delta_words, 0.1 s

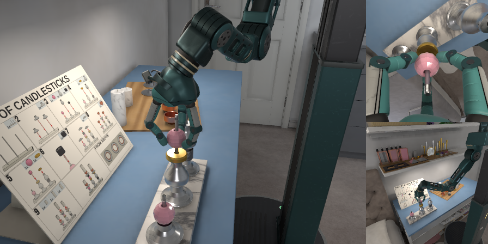R -12 336 591, 0 100 0, 96 -1 28, 38, tips 0 -28 151, 24 14 151, -23 14 151. Base. Camera 1285, 0 45 89, 100 -1 0

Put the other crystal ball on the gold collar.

R down 16 tipaway 0 close 15t500509497i488490494m512490494 B500500500
